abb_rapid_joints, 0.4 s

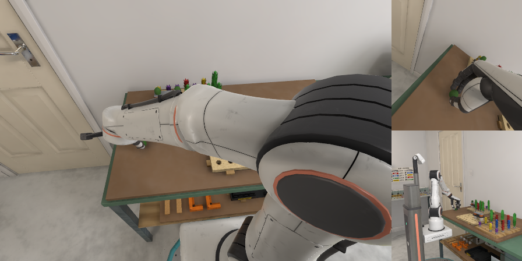R joints -47 0 125 -62 43 73, 476 317 54, 5 1 -100, 100 0 5, 17, tips 20 45 177, 34 84 178, 9 85 177, -14 57 86, -30 57 77. Torso joints 326. Base. Camera 18 150 629, 65 -7 -76, -10 -100 0
MoveAbsJ [-47.3,-0.2,124.8,-61.8,43.1,72.8], vmax, fine, tool0;
g_MoveTo 17.4;
Set_thumb [20.0,45.5,176.5];
Set_index [34.4,83.7,178.2];
Set_middle [8.5,84.7,177.4];
Set_ring [-13.9,57.4,85.8];
Set_little [-29.9,57.3,77.3];
Set_torso [325.9];
Set_base [0.0,0.0,0.0];

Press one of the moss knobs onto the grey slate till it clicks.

MoveAbsJ [-41.0,-8.5,123.8,-51.5,44.9,53.4], vmax, fine, tool0;
g_MoveTo 2.4;
Set_thumb [24.2,70.7,168.4];
Set_index [31.9,70.1,173.3];
Set_middle [8.4,74.6,173.4];
Set_ring [-13.9,58.6,80.4];
Set_little [-30.4,59.1,72.1];
Set_base [0.0,-0.1,0.0];
